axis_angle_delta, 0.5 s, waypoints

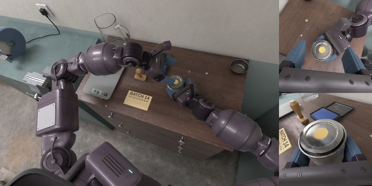R 695 -70 986, 54 80 -25, 82 -57 -2, 71. L 690 -48 1114, 19 -74 -64, -97 -25 0, 82. Camera 334 -170 1713, 34 31 -89, 36 -92 -18

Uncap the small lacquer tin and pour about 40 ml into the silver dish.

right position: 0.0 0.0 0.0; gripper: 6.1
left position: 0.8 -2.9 -2.6; rotation: -0.48 -0.79 0.38 0.2
